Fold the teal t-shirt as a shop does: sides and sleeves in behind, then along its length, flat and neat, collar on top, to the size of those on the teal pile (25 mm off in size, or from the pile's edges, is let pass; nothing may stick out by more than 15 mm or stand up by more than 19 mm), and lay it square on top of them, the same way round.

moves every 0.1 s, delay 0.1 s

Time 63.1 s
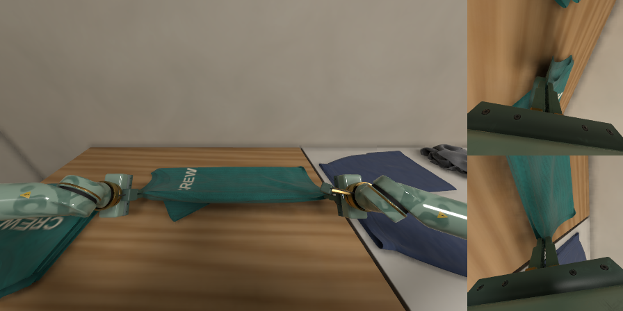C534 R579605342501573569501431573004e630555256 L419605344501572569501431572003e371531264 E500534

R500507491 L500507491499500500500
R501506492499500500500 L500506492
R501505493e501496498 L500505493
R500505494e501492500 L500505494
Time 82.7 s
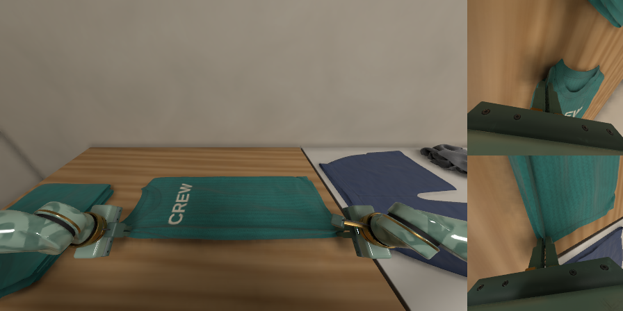C534 R580617317501588548501452588004e633548248 L419617318501588548501452588003e368529257 E500534

R501499498 L500500499
R501499497 L500500497
R500500496 L499500496
R500500495 L499500496
R501500495 L500500495
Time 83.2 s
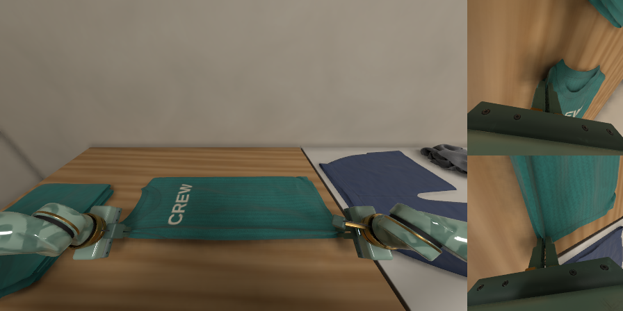C534 R580617316501588548501452588004e634548247 L418617318501588548501452588003e368530256 E500534

R501500495 L500500495
R500499496 L499500496
R500499496 L499500497
L500499498
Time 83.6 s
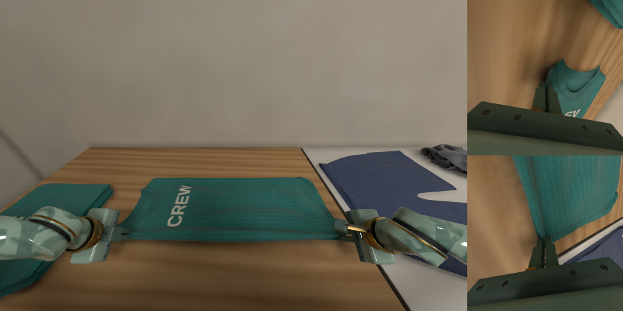C534 R580617314501588548501452588004e634548246 L418617316501588548501452588003e367530255 E500534

hold
hold
hold
hold
L500500499500500500509
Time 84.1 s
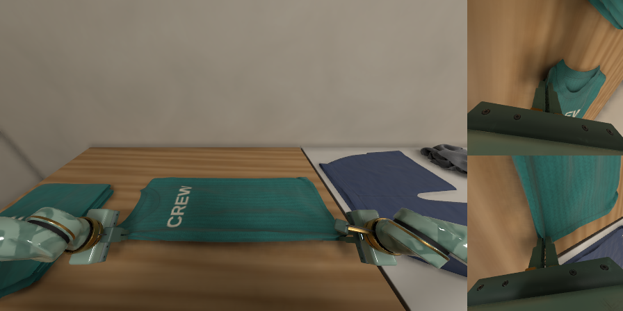C534 R580617314501588548501452588004e634548246 L418617316501588548501452588003e367530255 E500534

R500500499500500501505 L500500498500500500510
R500499499 L500499498500500500505
R500499498500500500508 L500498498
R500498498 L500498498500500501507
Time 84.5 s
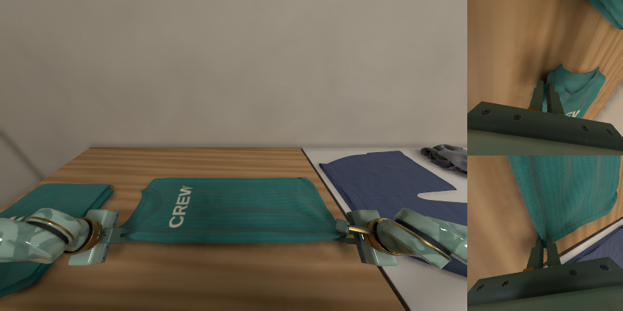C534 R580617314500588548501452588017e634548245 L418617315501588548501452588009e366531254 E500534

R500498498500500500507 L500498497500500501515e499503498
R500497498 L500498497
R500497497500500500507 L500497497499500500506
R500496496499500500500 L500495497
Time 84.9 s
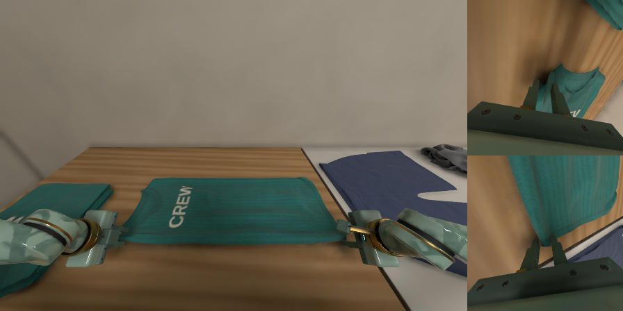C534 R580616313500588548501452588031e635548244 L418616314500588548501452588030e366531253 E500534

R500494495498500500505 L500494496498500500506
R500490494496500500500 L500491494496500500500
R500487494494500500506 L500487493494500500505
R500484495494500500500 L500484494494500500500
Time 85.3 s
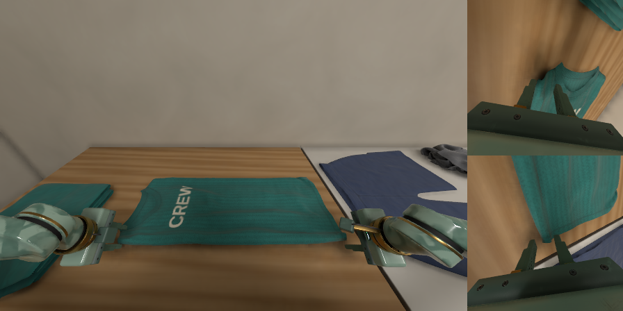C534 R580613311500590544501456590042e635547243 L418613312500590544501456590041e366530252 E500534

R501483495493500500507e499491503 L500483495493500500507
R501481496491500500500 L499481496491500500500
R500480498489500499505 L499480498489500500505
R500480498489500499500 L500480499489500500500e508481505
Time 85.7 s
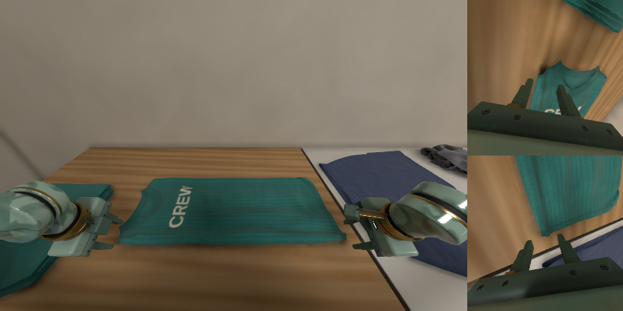C534 R580605309500594533501467594054e635544244 L418605310500594533501467594053e367524250 E500534

R500481499491500500500 L501481499491500500503
R500485499493500500500 L500485498493500500500
R500489499495500500500 L500489499495500500500
R500494500
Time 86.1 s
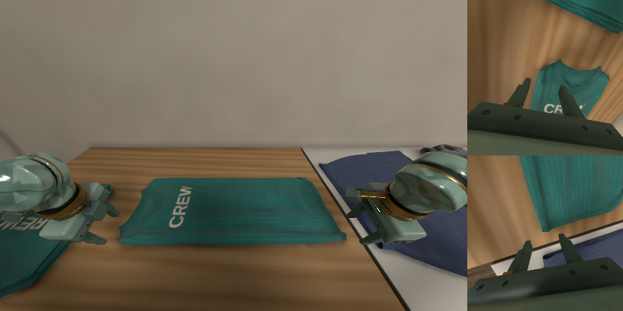C534 R580598309500598521501479598054e633541249 L418598310500598521501479598056e370517252 E500534

R500498500500500500503 L500498500
hold
hold
hold
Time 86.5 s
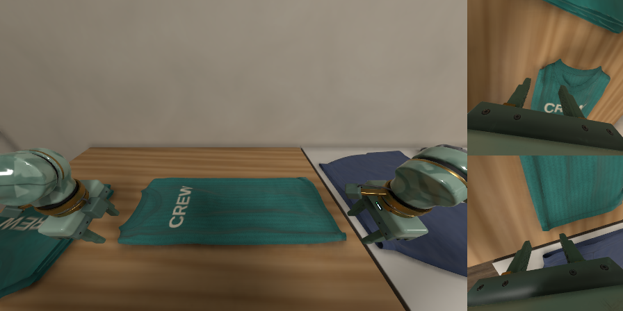C534 R580597309500598520501480598057e633540249 L418597310500598520501480598056e370515252 E500534

hold
B500502497
B498506487
B496512473
B495519459
B494525447
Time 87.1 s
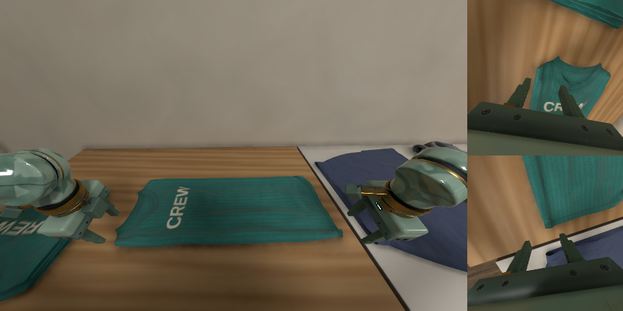C535 R580597309500598520501480598057e633540249 L418597310500598520501480598056e370515252 E500534

B493530437
B493533430
B493535426
B492535425
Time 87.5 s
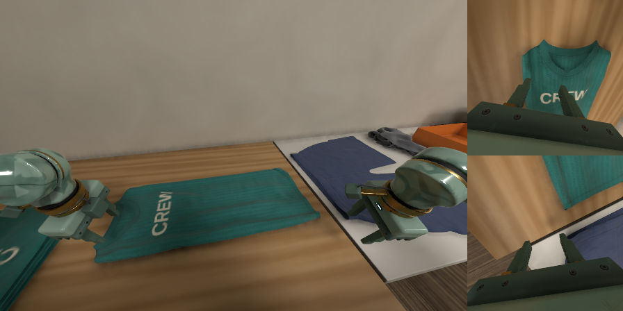C534 R580597309500598520501480598057e633541249 L418597310500598520501480598056e370515252 E500534

B492534428
B493531433
B494527442
B495523451
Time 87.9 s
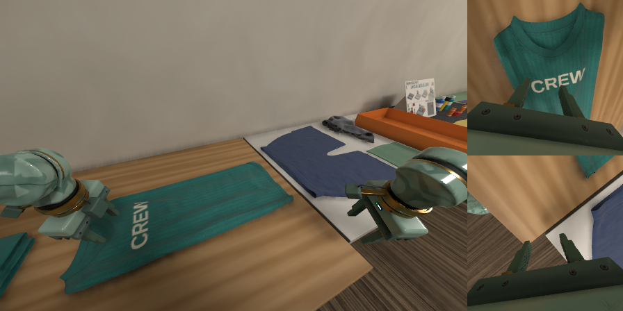C534 R580597309500598520501480598057e633541250 L418597310500598520501480598056e371515253 E500534

B496517464
B497510479
hold
hold
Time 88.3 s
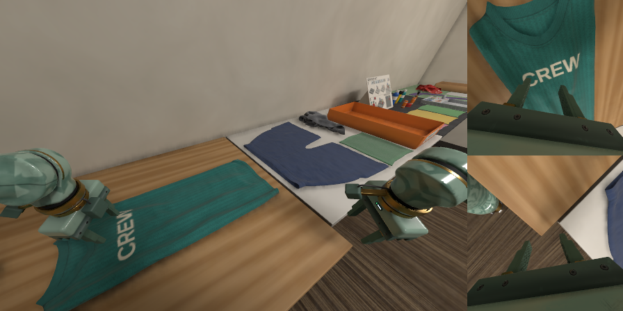C534 R580597309500598520501480598057e633541249 L418597310500598520501480598056e371515252 E500534

hold
hold
hold
hold
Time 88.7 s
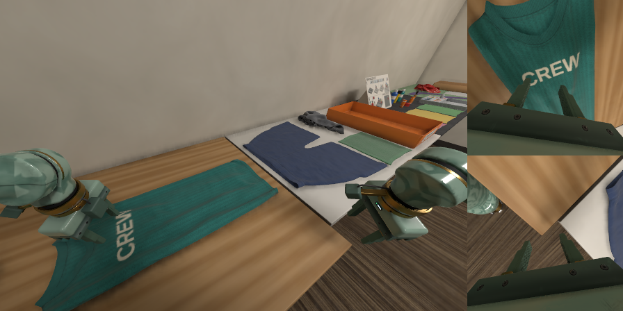C534 R580597309500598520501480598057e633540249 L418597310500598520501480598056e370515252 E500534

L499499502501499500500
L498497506503498499500
L496495512506497497500e498501495
L494492518509495495500e497500491
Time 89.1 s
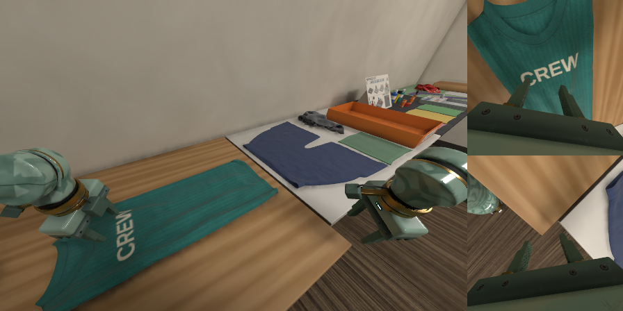C534 R580597309500598520501480598057e633540249 L418597311500598522499478598056e370516252 E500534

L492489523512494494500e496501489
L489485528515493493500e495503487
L487481533517493492500e493505485
L484476535520492491500e492508483
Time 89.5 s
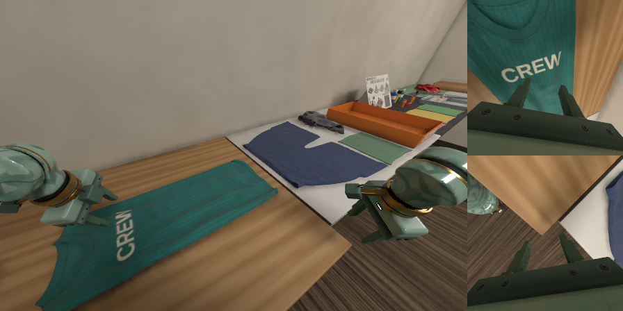C534 R580597309500598520501480598057e633540249 L414592321506592538489463592056e368516247 E500534

L482471537522493490500e492509482
L480466537524494489500e491511480
L477462536526495488500e491515480
L476458534528496487500e491519481
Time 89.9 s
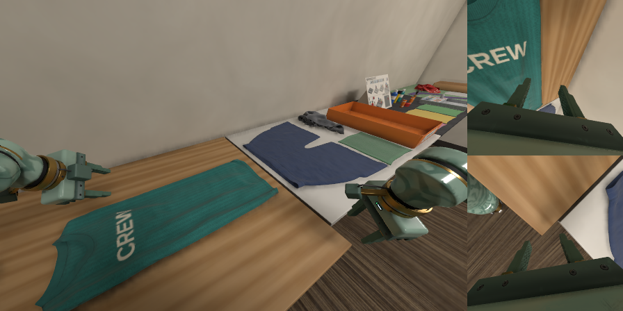C534 R580597309500598520501480598057e633541249 L407581337514575565473440575056e365520240 E500534

L475456530529499487500e491523482
L475457525530501488500e491530484
L476462519529503489500e492535488
L482471515527505490500
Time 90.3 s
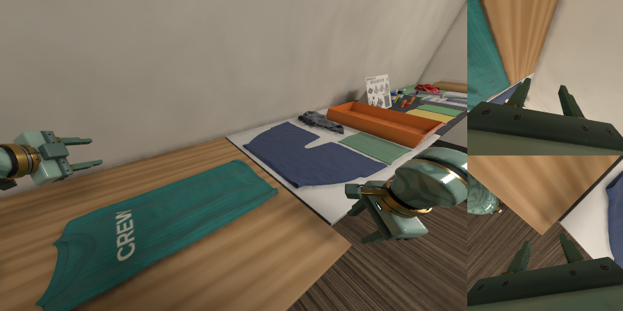C534 R580597309500598520501480598057e633541249 L397563350523538590458421545056e362528233 E500534

L490481513524508491500
L501493512520511493500
L513505512517515496500
L530513513513518499500e508544528
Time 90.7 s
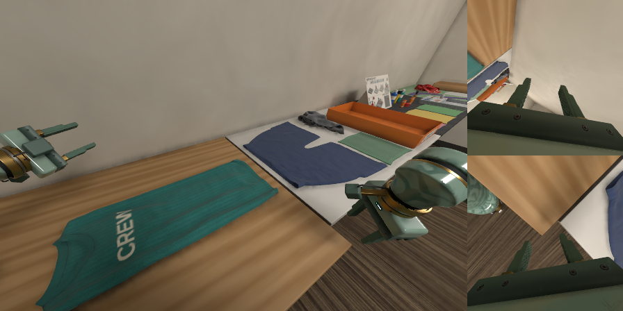C534 R580597309500598520501480598057e633541249 L392555356537502593451416521056e360546234 E500534

L545521513510522501500e512536535
L558524511507525504500
L568528507503528508500
L573531502500529512500
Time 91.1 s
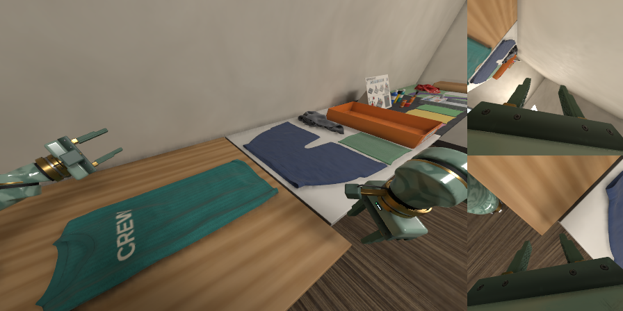C534 R580597309500598520501480598057e633541249 L410563361564489576458412523056e365562248 E500534

L575533498498530516500
L571535495496530520500
L563536492494529524500
L551536491492526527500
